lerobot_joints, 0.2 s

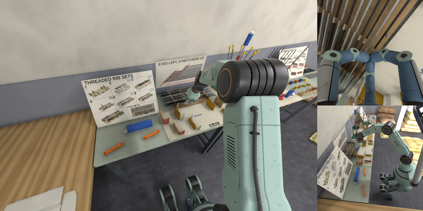R joints 23 26 87 19 39 144, 580 -210 38, 30 0 -95, -95 -1 -30, 2, tips 0 -11 132, 7 4 133, -7 4 133. Torso joints 66. Base. Head -18 45. Camera 86 185 586, 67 -22 -71, -31 -95 0
{"j1.pos": 23.3, "j2.pos": 26.5, "j3.pos": 86.7, "j4.pos": 19.0, "j5.pos": 39.4, "j6.pos": 144.3, "grip.pos": 1, "thumb_x.pos": 0.0, "thumb_y.pos": -10.6, "thumb_z.pos": 131.6, "index_x.pos": 6.7, "index_y.pos": 4.5, "index_z.pos": 133.1, "middle_x.pos": -6.7, "middle_y.pos": 4.1, "middle_z.pos": 133.1, "t1.pos": 66.0, "forward.pos": 0.0, "left.pos": 0.0, "turn_left.pos": 0.0, "pan.pos": -18.0, "tilt.pos": 45.0}

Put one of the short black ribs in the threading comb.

{"j1.pos": 23.6, "j2.pos": 24.1, "j3.pos": 85.2, "j4.pos": 17.7, "j5.pos": 43.3, "j6.pos": 145.7, "grip.pos": 0, "thumb_x.pos": 0.0, "thumb_y.pos": -8.4, "thumb_z.pos": 130.6, "index_x.pos": 1.8, "index_y.pos": 1.5, "index_z.pos": 129.5, "middle_x.pos": -1.8, "middle_y.pos": 1.5, "middle_z.pos": 129.5, "t1.pos": 66.0, "forward.pos": 0.0, "left.pos": 0.1, "turn_left.pos": 0.0, "pan.pos": -17.9, "tilt.pos": 45.0}
